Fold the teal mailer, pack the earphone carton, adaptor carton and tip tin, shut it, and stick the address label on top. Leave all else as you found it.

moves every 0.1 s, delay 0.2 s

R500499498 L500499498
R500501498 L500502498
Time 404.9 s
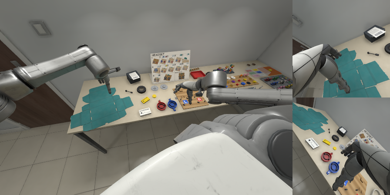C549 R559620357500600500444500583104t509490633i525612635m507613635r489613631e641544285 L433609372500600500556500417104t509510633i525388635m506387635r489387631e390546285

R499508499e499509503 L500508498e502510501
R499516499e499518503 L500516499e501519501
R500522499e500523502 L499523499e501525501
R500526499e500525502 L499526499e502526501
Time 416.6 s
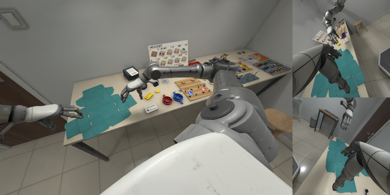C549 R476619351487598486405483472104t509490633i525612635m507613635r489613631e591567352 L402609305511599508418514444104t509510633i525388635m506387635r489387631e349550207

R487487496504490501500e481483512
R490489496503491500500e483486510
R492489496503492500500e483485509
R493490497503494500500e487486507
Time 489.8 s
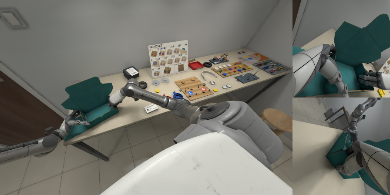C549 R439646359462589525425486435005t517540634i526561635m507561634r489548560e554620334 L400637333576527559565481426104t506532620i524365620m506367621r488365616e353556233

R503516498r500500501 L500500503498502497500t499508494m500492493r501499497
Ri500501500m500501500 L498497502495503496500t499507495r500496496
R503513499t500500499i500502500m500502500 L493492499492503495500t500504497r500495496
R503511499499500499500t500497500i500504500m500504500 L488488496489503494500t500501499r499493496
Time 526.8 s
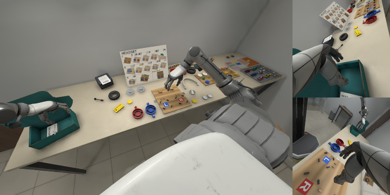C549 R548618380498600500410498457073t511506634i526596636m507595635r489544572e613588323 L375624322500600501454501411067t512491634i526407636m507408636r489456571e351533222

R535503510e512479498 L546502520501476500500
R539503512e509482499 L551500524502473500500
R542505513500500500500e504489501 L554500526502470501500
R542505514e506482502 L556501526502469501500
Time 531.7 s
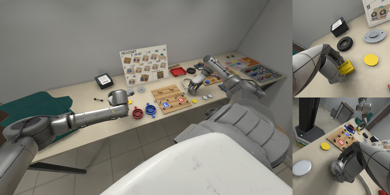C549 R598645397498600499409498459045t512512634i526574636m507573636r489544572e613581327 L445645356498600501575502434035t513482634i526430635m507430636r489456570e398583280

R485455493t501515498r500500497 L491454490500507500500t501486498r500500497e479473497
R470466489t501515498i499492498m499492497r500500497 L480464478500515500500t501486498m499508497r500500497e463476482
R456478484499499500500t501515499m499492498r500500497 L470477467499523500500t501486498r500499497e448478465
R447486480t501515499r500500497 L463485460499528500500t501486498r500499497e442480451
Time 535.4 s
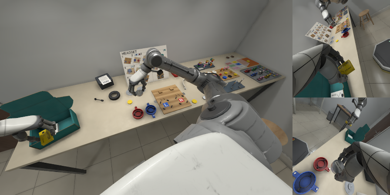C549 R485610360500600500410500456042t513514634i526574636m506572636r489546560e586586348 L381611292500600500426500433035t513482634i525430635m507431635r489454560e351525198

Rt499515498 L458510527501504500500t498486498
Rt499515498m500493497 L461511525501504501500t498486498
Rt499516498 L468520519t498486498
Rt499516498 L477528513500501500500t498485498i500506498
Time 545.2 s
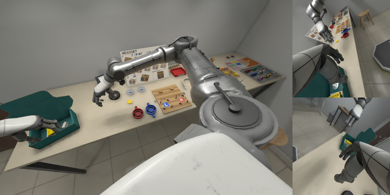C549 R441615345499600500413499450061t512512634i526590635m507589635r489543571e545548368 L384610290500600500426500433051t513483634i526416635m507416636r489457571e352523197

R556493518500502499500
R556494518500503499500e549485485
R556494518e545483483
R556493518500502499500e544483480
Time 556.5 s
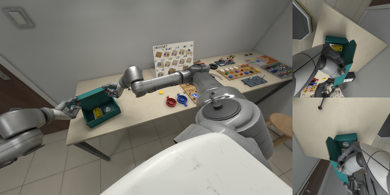C549 R437600358402512517509599486003t517540635i526560636m508559635r489547560e569573360 L403600334518512598489402514002t517461635i525441634m509443635r489453560e351559213

R510490511473507483500t498489500i500511500m499512500r500499506 L487489494475493481500t498510500i500487501m498487501r500501506
R505497515474511484500t499491500i500509500m499510500r500499506 L486497500476489481500t499508500i500491501m498491501r500501506
R501504516474513484500 L485503504476487482500t499504500i500496500m498495500r500501505
R500506517475515484500m500502500r500499503 L485506506476486482500i500499500m499498500
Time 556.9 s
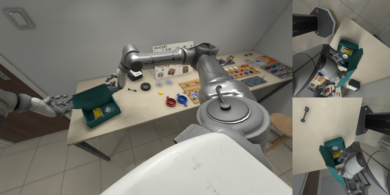C549 R443595362410541513529581450025t515530634i526571635m507571635r489545566e566553365 L396595329519541589463419545027t515471634i525426635m509429635r489455566e350537216

R500506517475515484500r500499502 L486507507476485482500i500501500r500501502e506502531
R500507516476515484500e471501504 L486507506476485483500
R500507517476515484500e470501503 L485506505477485483500
R500507517476515484500e466502503 L484507506477485483500
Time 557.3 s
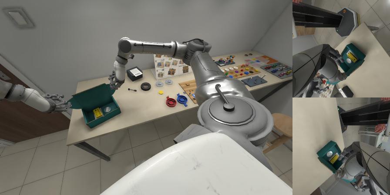C549 R444598369425565510530548417036t514525634i526576635m507577635r489544571e557551366 L390598331517565574433453557036t514475634i525422635m507424635r489456571e352536225

R500510517476515485500 L483510506477485483500
R499507514482511489500 L487506505483489487500
R500502506492505494500 L494503502492495494500
hold
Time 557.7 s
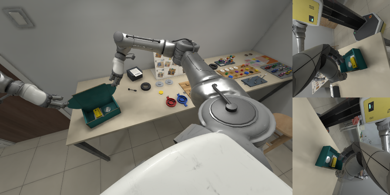C549 R445603376444583497516507402036t514525634i526577635m507577635r489543571e545552367 L383603333522583552413493549035t514475634i525423635m507424635r489457571e355540237

hold
L501498498
hold
R500501500
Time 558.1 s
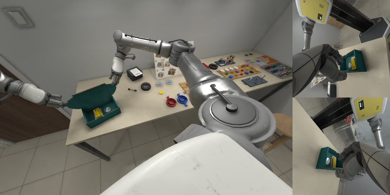C549 R445603378448585493512499401036t514525634i526577635m507577635r489543571e542553367 L381603333525585546411501546035t514475634i525423635m507424635r489457571e356542240

R500501500
hold
R501499499
hold
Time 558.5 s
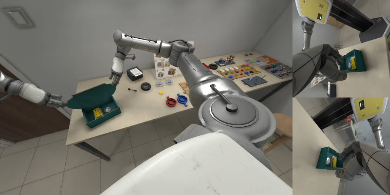C549 R445604378448585493512500401036t514525634i526577635m507577635r489543571e542553367 L381604333525585547411501546035t514475634i525423635m507424635r489457571e356542240

hold
R497505499t500501500i500498500m500498500 L503506503t500499500i500501500m500501500
R494512498501500501500t501504500i500495500m500495500 L504512506501500501500t501496500i500504500m500505500
R492515498i500495500m500495500 L505514508
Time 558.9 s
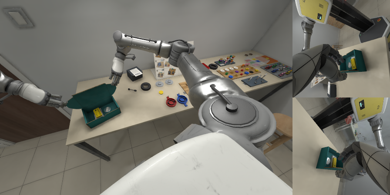C549 R445604378448585493512500401036t514525634i526577635m507577635r489543571e542553367 L381604333525585547411501546035t514475634i525423635m507424635r489457571e356542240

R491514498501501501500t501504500i500495500m500495500 L506514508502500501500t501496500i500504500m500505500
R492513498502501502500t500503501i500495500m500495500 L505514507t500497500i500504500m500505500
R493512498t500503501i500495500m500495500 L505512506502500501500t500497500i500504500m500505500
R496507498t501504500i500494500m500495500 L504507503t500497500i500504500m500505500
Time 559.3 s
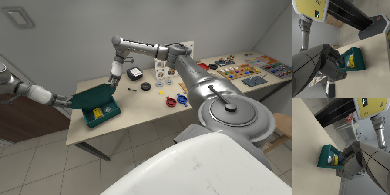C549 R441610378447585494512501401026t515529634i526571635m507571635r489543571e539557367 L383610337524585548411499546027t515471634i525427635m507429635r489457571e357545243

R500501498t501506500i500494500m500495500 Lt500497500i500504500m500505500
R502499498t501506500i500494500m500495500e498497500 L501499498t501497500i500504500m500505500
R502499498t501505500i500494500m500494500 L502499498t501497500i500504500m500505500
Rt501505500i500494500m500494500 L502499498t501496500i500504500m500505500
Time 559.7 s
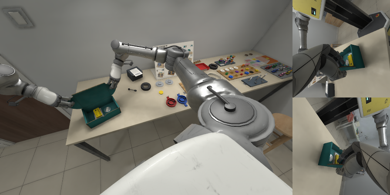C549 R439614377446584496511502401015t516533634i526564636m507565636r489543571e538559366 L384613339523584549411498546018t516468634i525432635m507435635r489457571e358548244

R501499498t501505500i499494500m500494500 L501499498i500504500m500505500
R501499497t501508497i499497498m500496497r500500499 L501499498t501496500i500505500m499505500
R501499497500501500500t501515494i498495496m499493495r500500497 L502499497500499500500t500501500i500505500m499500499
R502499495500509500500t502521492i498493496m499490494 L504499496500491500500i500505500e496495491
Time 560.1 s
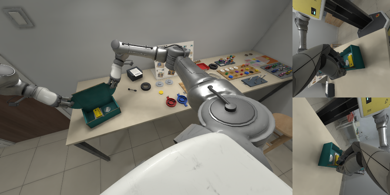C549 R440613377446584496511502401005t516538635i526557636m507560637r489543571e538558367 L384613338523584549411498546009t516464634i525437635m507440636r489457571e358548244

R502499492500517501500t501518493r500500497 L506499495500483500500t500499500m500502499e492491482
R503499490500521501500t501517494m499489495r500500497 L508498494501480500500t501490498i499502499m500506499r500500499e491491479
R503499490500522501500t501518493r500500497 L509498494501479499500t502481495i499505497m500509497r500500497
R502499490500521501500t501518493r500500497 L509499495501478499500t502476492i498507496m499511494
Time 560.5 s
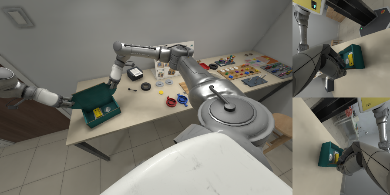C549 R440614375446584503498502400000t517541633i525554634m507560635r489543568e545557366 L385613337516584552406498534008t516466634i525443636m507441635r489457571e356545239

R501499490500521501500t501518493r500501497 L510500496500478500500t502479492m499512493r500500497
R499499489500522501500t501518493r500501497 L511500497500479500500t502481493m498515493r500500497e499479492
R499499488499521501500t501518493r500501497 L512500497501480499500t501482493i499505498r500500497e502472499
R498499490499516501500t501518493 L510499498501483499500t501482493r500500497e504473503
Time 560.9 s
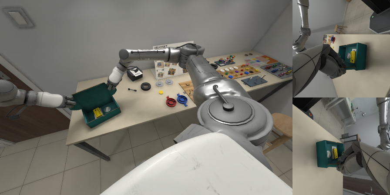C549 R441614372449584520467502406000t517541634i525554634m507560635r489544564e555555366 L388613336499584554400498502000t517460634i524447633m507441636r490457568e353539230

R498500493500512501500t501518493r500501498e503494500 L507499499501487500500t501482493m500513493r500499497
R498500494500511501500t500518493e502495500 L508500501501489500500t501482493r500499497
R498499494500511501500t500518493r500502499e500498500 L510501501501490499500t501482493r500499497
R498499494500511501500t500518493 L512501500500490498500t500482493
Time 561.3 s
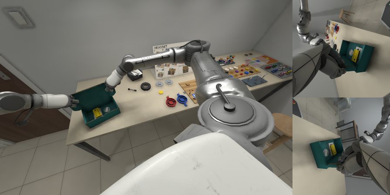C549 R440614369455584532444501417000t517541634i525554634m507559635r489545561e559551366 L391613335486584553403498477000t517460634i524447633m505443636r490457564e354526231

R497499494500512501500t500518493 L508499500500488500500t500482493r500499498
R497499494500512501500t500517493 L503497502500487502500t500482494m500509495
R495499492500514501500t500517493 L504498502500485501500t500483494r499498499e541475538
R492499490500518501500t500517493 L507500503500482500500t500483493e544481539
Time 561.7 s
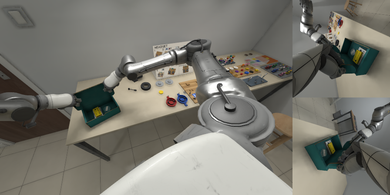C549 R439613367461583539431501428000t517541633i525554634m507559635r489547560e560551366 L395613336480584551407501462000t517460633i524446633m505445635r489455561e372499250

R491501490501519501500t500517493 L510501503501480501500t500483493e549486541
R494503491503516503500t499517493 L512503501503483502500t499483493i499507497
R499505491507512506500t499517494m500493496 L512505498507488505500t499483494
R503508488511507508500t499517494 L511510492511493507500t499483494e521513525
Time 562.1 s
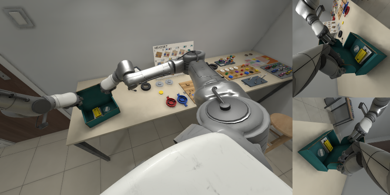C549 R436614364470583547416500446000t517541633i525555634m506557635r489547560e558564364 L397613337467583545420501440000t517460633i524446633m505445635r489453560e391490266

R506511486514503510500t499517494 L511512489513497509500t499482494e508522521
R507513486516501511500t499517493m499493496 L510514487515499511500t499482494e497530518
R508515487517500511500t499518493 L510515487516500512500t499482494e491539517
R508516487518500511500t499517493 L510517487516500512500t499482494e481547512
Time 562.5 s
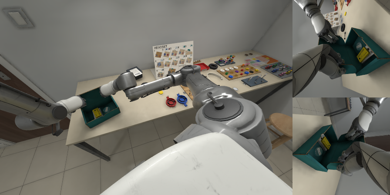C549 R437616361468572561410496457000t517541633i525555634m507557634r489547560e560582359 L400616335455572552428504431000t517460633i525446633m505446635r489453560e400493276

R507516489518500512500t499517494 L509517488517500512500t498482493e471555505
R506517490518500512500t499517494 L508518489517500512500t498482493e467562500
R506517490516500510500t499517494 L507519489515501511500t498482493e470562496
R506517491513500508500t499517493m499494497 L507519490512501508500t498482493e475556493
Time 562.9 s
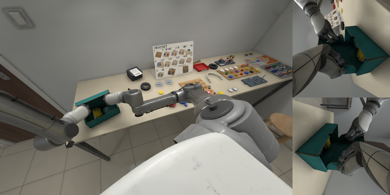C549 R440621356457548576411491455000t517541633i525555634m507557634r489547560e568603345 L403620331444548567427508432000t517460634i525446633m505446635r489453560e392511280

R505518493508499506500t498517493 L506519492509501504500t498482494e477547489
R504517494503498504500t498517493 L505518493505502501500t498482494e479537486
R503514495501498502500t498517494 L503515494502502500500t498482493e482525486
R502508497t498517493 Lt498482493
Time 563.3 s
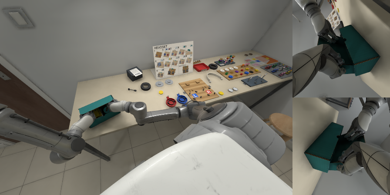C549 R442627353452528583413488453000t517541633i525555634m507557634r489547560e574619327 L405627328440528574425512435000t517460634i525446633m505446635r489453560e382533277

Rt498517493 L501504498t497482493
Rt498517493 Lt497482494
Rt498517493i498492496 Lt497482493
Rt498517494m500495498 Lt497482493
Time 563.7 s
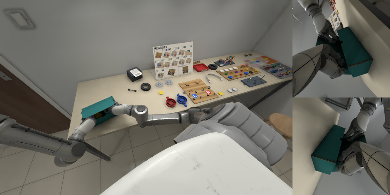C549 R443632352449526582414487451000t517541633i525555635m506557634r489547560e575623321 L406631327441526576424513436000t517460634i525446634m505446634r489453560e377540274

Rt498517494 L501501499t497482493i498507497e491506491
Rt497517494 Lt497482493e475514473
Rt497517493 L501501499t497482493m501507496e467522460
Rt497517493 L500501499499501499500t497482493i498508496e466525454
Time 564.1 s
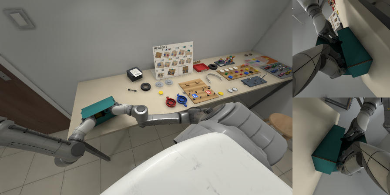C549 R443632352449526582414487451000t517541633i525555634m507557634r489547560e575623321 L406631327441526576424513436000t517461634i525446634m505446634r489453560e376541273

Rt497517493 Lt496482493e470528452
R500500500t497517493 Lt496482493m499506497e476532453
Rt497517494 Lt496482493m499505498e481533454
Rt497517494 Lt496482493e486535455
